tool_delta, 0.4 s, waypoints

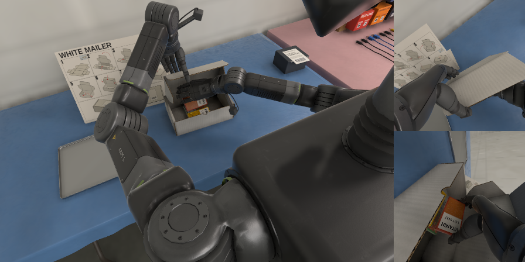R -44 608 685, -26 68 68, -95 -4 -31, 96, tips 13 -1 126, 29 107 123, 4 113 121, -13 114 118, -28 110 98. L -75 460 634, 25 94 -25, 32 -32 -89, 96, tips 15 7 123, 21 -105 124, 4 -105 126, -13 -106 121, -28 -103 103. Base. Camera 1454, -5 77 63, 100 6 0

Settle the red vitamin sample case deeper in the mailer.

R510499517500500500485t500511502i499492503m500499500r500500500l500501500 L500500500500500500500t499499500i501500501m500500500r500500500l500501500 B500500500
